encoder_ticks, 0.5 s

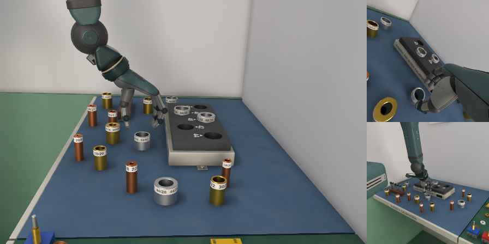R joints 10 59 113 -29 0, 562 -74 68, 0 0 -100, 98 -17 0, 48, tips 15 16 125, 24 78 125, 7 78 125. Torso joints 797. Camera 284 -807 356, 45 83 -34, 89 -46 5
2163,2721,3338,1713,2046,48,15,16,125,24,78,125,7,78,125,797

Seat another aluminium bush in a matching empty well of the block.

2164,2779,3298,1694,2045,48,15,15,125,24,78,125,7,79,125,797
